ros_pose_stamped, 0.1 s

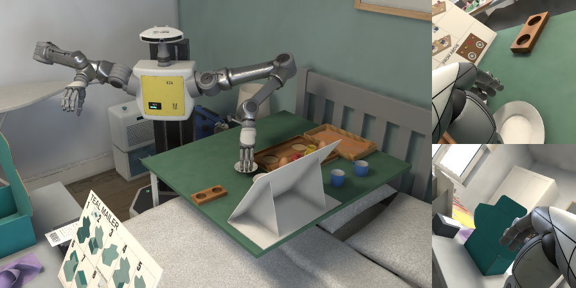R 497 -303 262, 58 -1 -81, 81 -2 58, 69, tips 12 8 134, 25 94 136, 7 93 135, -11 94 131. L 506 430 46, 2 0 -100, -100 -3 -2, 104, tips 8 14 131, 25 -117 133, 6 -117 133, -11 -118 129. Base. Camera 2108 469 978, -88 -9 -47, -10 100 -1
right_pose: {position: {x: 0.4968, y: -0.3026, z: 0.2618}, orientation: {x: 0.682, y: 0.665, z: 0.216, w: 0.217}}
right_gripper: {position: 0.0693}
right_thumb: {thumb_x: 0.0116, thumb_y: 0.0082, thumb_z: 0.1340}
right_index: {index_x: 0.0248, index_y: 0.0939, index_z: 0.1356}
right_middle: {middle_x: 0.0066, middle_y: 0.0934, middle_z: 0.1355}
right_ring: {ring_x: -0.0114, ring_y: 0.0941, ring_z: 0.1314}
left_pose: {position: {x: 0.5064, y: 0.4299, z: 0.0457}, orientation: {x: -0.719, y: 0.695, z: -0.007, w: 0.009}}
left_gripper: {position: 0.1037}
left_thumb: {thumb_x: 0.0083, thumb_y: 0.0139, thumb_z: 0.1308}
left_index: {index_x: 0.0251, index_y: -0.1171, index_z: 0.1326}
left_middle: {middle_x: 0.0062, middle_y: -0.1170, middle_z: 0.1328}
left_ring: {ring_x: -0.0111, ring_y: -0.1177, ring_z: 0.1290}
base: {forward: 0.0000, left: 0.0000, turn_left: 0.000}

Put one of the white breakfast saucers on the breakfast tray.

right_pose: {position: {x: 0.4968, y: -0.3025, z: 0.2618}, orientation: {x: 0.682, y: 0.664, z: 0.216, w: 0.216}}
right_thumb: {thumb_x: 0.0121, thumb_y: 0.0085, thumb_z: 0.1345}
right_index: {index_x: 0.0248, index_y: 0.0941, index_z: 0.1356}
right_middle: {middle_x: 0.0066, middle_y: 0.0936, middle_z: 0.1355}
right_ring: {ring_x: -0.0113, ring_y: 0.0939, ring_z: 0.1314}
left_pose: {position: {x: 0.5039, y: 0.4310, z: 0.0419}, orientation: {x: -0.725, y: 0.689, z: -0.008, w: 0.012}}
left_thumb: {thumb_x: 0.0085, thumb_y: 0.0142, thumb_z: 0.1307}
left_index: {index_x: 0.0252, index_y: -0.1172, index_z: 0.1325}
left_middle: {middle_x: 0.0061, middle_y: -0.1168, middle_z: 0.1335}
left_ring: {ring_x: -0.0110, ring_y: -0.1177, ring_z: 0.1285}
